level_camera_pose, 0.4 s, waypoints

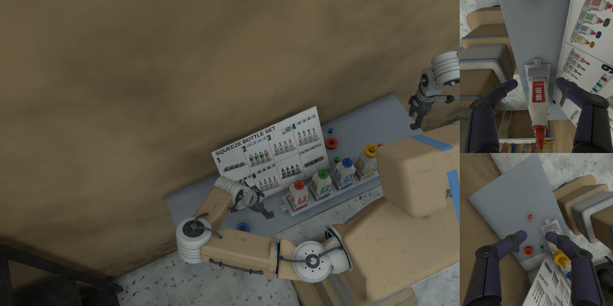R 475 1226 693, 0 100 0, -11 0 -99, 28, tips 0 -22 146, 0 22 147. L -40 1350 452, 35 92 15, -40 0 92, 58, tips 0 37 146, 0 -37 146. Base. Camera 2286, -11 89 44, 99 13 0
R619806423500600500489500401028t500500500i500500500 L490838363535592515460500592058t500500500i500500500 B500500500

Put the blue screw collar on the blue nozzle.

R619807423500600500489500401028 L464858350531594514460500592058
